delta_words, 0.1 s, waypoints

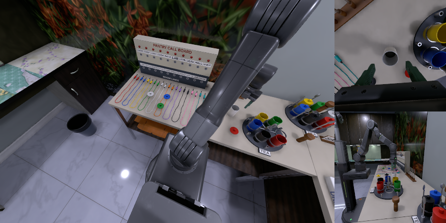R 469 560 458, 1 100 0, 68 0 -74, 76. Base. Camera 699, 0 82 57, 100 0 0

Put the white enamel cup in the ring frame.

R left 1 down 6 away 1 ccw 1 B500500500
